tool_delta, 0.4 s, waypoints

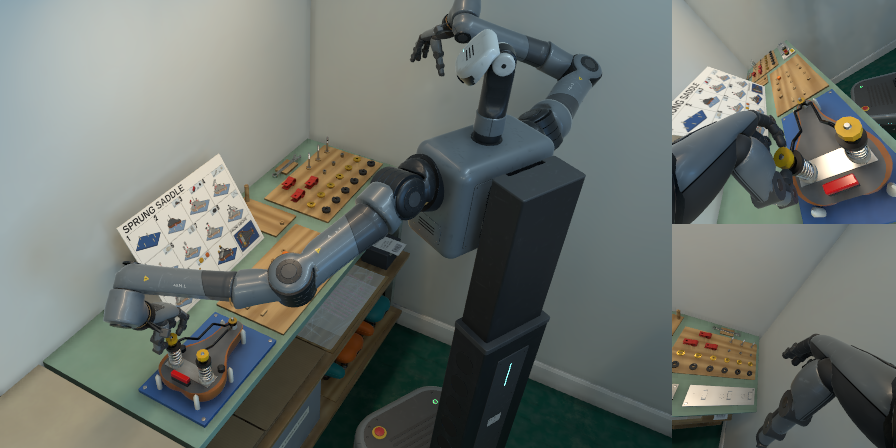R 298 788 1779, 0 100 0, -54 0 84, 96, tips 17 -13 122, 29 106 123, 6 107 125, -18 107 121. L -350 1157 1015, 1 100 -2, -33 -1 -94, 18, tips 17 -22 107, 26 -70 108, 6 -44 69, -13 -41 62. Base. Camera 1287, 2 62 79, 100 -3 0

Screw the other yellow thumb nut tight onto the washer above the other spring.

R500498499500500500500 L501505498502500404501t501501500i500499501m500500505r500500505 B500500500
